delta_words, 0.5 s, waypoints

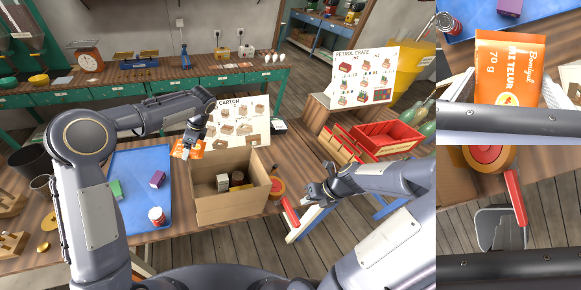R 325 620 318, -26 95 17, 96 26 0, 0. L -113 492 477, -29 95 5, 15 -1 99, 90. Base. Head 0 45. Camera 1593, 0 71 71, 100 0 0

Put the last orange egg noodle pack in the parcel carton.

R right 1 tipaway 0 L right 94 down 47 near 85 ccw 21 close 6 B500500500
